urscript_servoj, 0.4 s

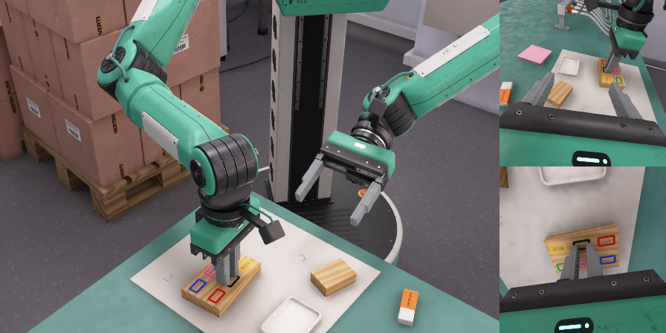R joints 58 29 -48 67 -126 99 -25, 726 -301 33, 0 0 -100, 75 -66 0, 12. L joints 91 11 -121 94 -9 -38 -64, 672 -135 106, 69 -64 -34, -68 -74 0, 88. Torso joints 618. Camera 1404 -353 751, -79 10 -60, 13 99 0
servoj([1.0104, 0.5112, -0.8347, 1.1618, -2.1994, 1.7298, -0.4304]) # right
rq_move(227) # right
servoj([1.5885, 0.1938, -2.1199, 1.6440, -0.1636, -0.6672, -1.1138]) # left
rq_move(52) # left
set_torso([0.618])

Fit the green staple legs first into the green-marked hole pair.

servoj([1.0166, 0.5130, -0.8335, 1.1689, -2.1956, 1.7398, -0.4261]) # right
rq_move(231) # right
